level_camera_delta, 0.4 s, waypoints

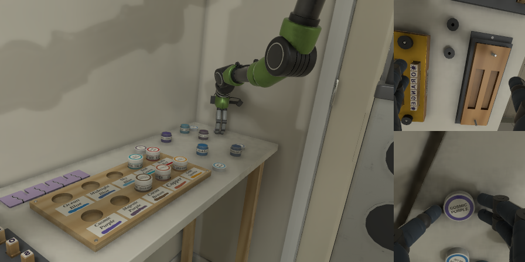R 122 358 1159, 0 100 -2, 3 -2 -100, 46, tips 0 -32 145, 12 31 147, -12 32 147. L -460 260 159, 10 99 3, 86 -7 -50, 126, tips 0 75 145, 12 -74 147, -12 -74 147. Base. Camera 378, 3 31 95, 100 -8 0

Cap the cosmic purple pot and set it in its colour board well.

R500505500500500500501t500500500i500500500m500500500 L500500500 B500500500
